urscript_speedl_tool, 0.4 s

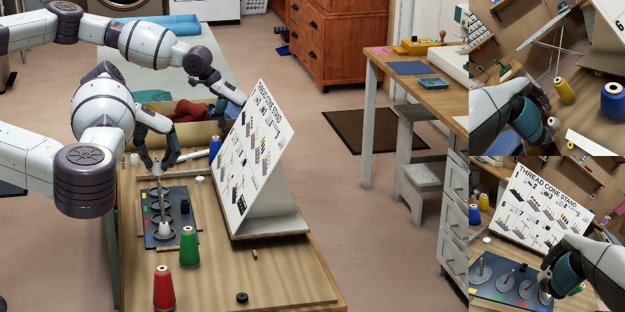R -212 776 1696, -1 100 0, 100 1 -1, 18, tips 21 38 153, 34 75 155, 9 78 155. L -16 891 2187, 1 100 0, -99 1 15, 39, tips 21 -28 153, 33 -88 155, 9 -88 154. Base. Camera 971, -1 41 91, 100 2 0

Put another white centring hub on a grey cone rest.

speedl(in_tool([-0.005, 0.008, 0.014, 0.00, 0.00, 0.00]), a=5) # right
rq_move(247) # right
set_thumb([0.004, 0.001, -0.001]) # right
set_index([0.000, 0.000, 0.000]) # right
set_middle([-0.002, -0.003, -0.002]) # right
speedl(in_tool([0.000, 0.000, 0.000, 0.00, 0.00, 0.00]), a=5) # left
rq_move(171) # left
set_thumb([0.000, 0.000, 0.000]) # left
set_index([0.000, 0.000, 0.000]) # left
set_middle([0.000, 0.000, 0.000]) # left
set_base([0.000, 0.000, 0.000])
